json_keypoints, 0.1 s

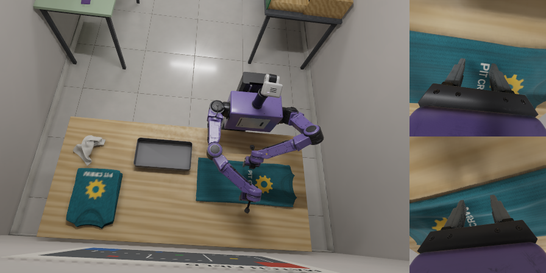R 602 -19 873, 0 0 -100, -7 -100 0, 56. L 376 9 873, 0 0 -100, 8 100 0, 56. Base. Camera 841 -426 2479, -38 7 -92, -5 99 10
{"right": {"points": [602.1, -19.2, 993.5, 604.4, 18.7, 873.5, 598.7, -57.1, 873.5]}, "left": {"points": [376.7, 8.6, 993.3, 379.3, 46.9, 873.4, 373.6, -28.7, 873.1]}, "base": [0.0, 0.0, 0.000]}

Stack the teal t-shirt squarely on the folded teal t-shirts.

{"right": {"points": [600.2, -5.9, 987.3, 601.6, 32.3, 867.4, 600.3, -43.6, 867.2]}, "left": {"points": [367.2, -2.3, 987.1, 367.2, 35.7, 867.2, 366.1, -40.1, 867.1]}}
